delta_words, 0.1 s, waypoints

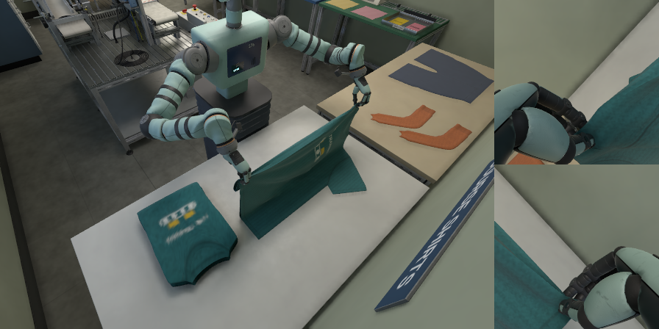R -14 648 458, 1 100 -1, 63 -1 -78, 1, tips 15 35 103, 17 49 105, 4 47 104. L 478 649 856, 0 100 -1, -63 1 78, 0, tips 16 -36 103, 20 -49 105, 3 -47 104. Base. Camera 928, 0 78 62, 100 0 0

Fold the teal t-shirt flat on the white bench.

R left 34 down 28 away 44 tipnear 8 tipright 6 close 1t503526486i499479490m500492496 L left 34 down 29 away 43 tipnear 8 tipright 6t501474486i496519491m501510495
